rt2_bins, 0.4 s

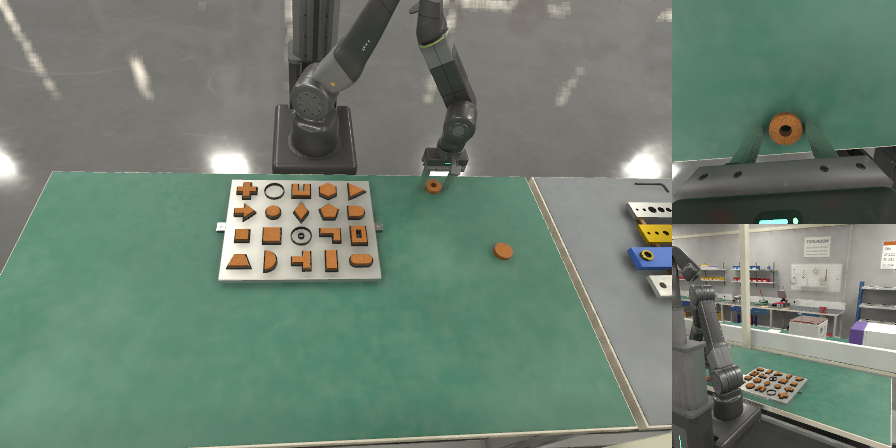R 253 345 19, 0 0 -100, 0 -100 0, 61. Base. Camera 1004 -47 853, -59 9 -80, 6 100 7

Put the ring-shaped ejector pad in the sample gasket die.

0 128 128 128 127 128 130 221 128 128 128
